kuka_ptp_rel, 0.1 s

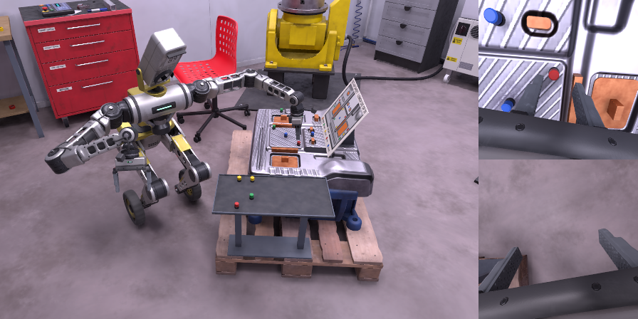R joints 63 64 -52 135 63 -110 89, 388 -283 613, 39 -23 -89, -50 -87 0, 110. L joints 60 92 -68 78 89 -75 28, 358 627 522, 11 9 -99, 66 -75 0, 43. Torso joints 13. Base. Camera 1522 -571 1505, -67 47 -57, 58 82 -1

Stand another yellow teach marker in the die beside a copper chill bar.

L: PTP_REL {A1 -0.01, A2 0.34, A3 0.62, A4 4.37, A5 -0.58, A6 -0.67, A7 2.42}
